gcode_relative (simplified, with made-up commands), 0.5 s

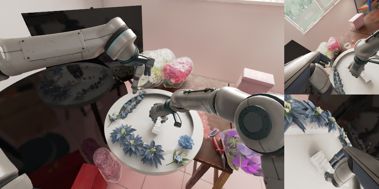R 565 96 35, 23 -7 -97, -10 99 -10, 21, tips 15 26 123, 21 62 123, 4 62 123, -13 56 119, -28 57 107. L 519 169 309, 0 0 -100, -99 11 0, 93, tips 15 10 122, 21 -103 119, 4 -105 123, -13 -106 119, -28 -102 98. Camera 128 28 631, 69 25 -68, 34 -94 0

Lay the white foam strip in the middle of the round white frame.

T1 G91 G1 X-0.4 Y-0.2 Z-2.1 A0.0 B0.0 C0.0 S39.7
T1 M100 (thumb) -0.4 -18.1 1.9
T1 M100 (index) 0.4 19.8 1.3
T1 M100 (middle) 0.0 20.2 2.4
T1 M100 (ring) 0.0 18.2 4.1
T1 M100 (little) -3.1 19.6 -0.2
